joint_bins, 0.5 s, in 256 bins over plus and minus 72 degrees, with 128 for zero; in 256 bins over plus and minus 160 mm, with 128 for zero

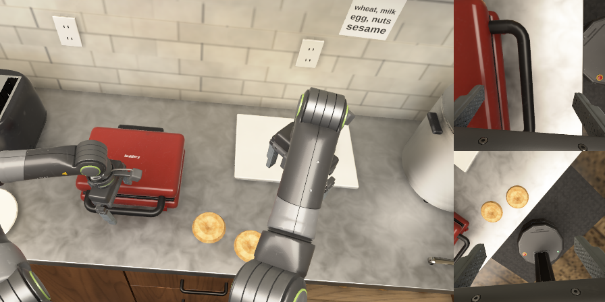R joints 120 -7 5 26 -116 32, 609 75 466, 0 0 -100, 0 -100 0, 110. L joints 0 83 125 -96 85 -19, 381 417 168, 13 -9 -99, -80 -59 -5, 110. Torso joints 821. Camera 197 -105 1137, 43 39 -81, 74 -67 8

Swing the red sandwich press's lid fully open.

128 128 128 128 128 128 255 125 121 128 121 129 141 255 128
